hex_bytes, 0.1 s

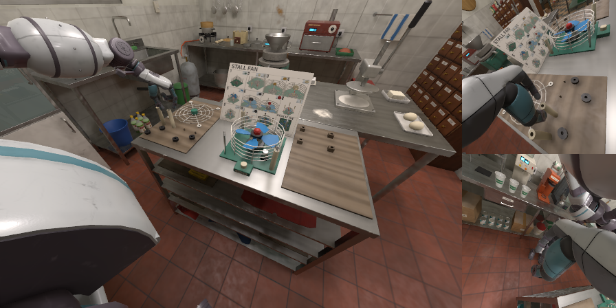R 638 212 -64, 0 100 0, -76 0 -64, 36, tips 21 30 153, 30 86 155, 6 86 155. L -311 364 704, 0 100 1, -94 0 -34, 18, tips 21 -32 153, 23 -85 154, 9 -54 93. Base. Head 45 45. Camera 496, 0 70 71, 100 0 0

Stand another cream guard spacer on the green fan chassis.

800800800800800800B368008008008008008008008008008017FF831800800800D95800800800800800800800800800800800800800800
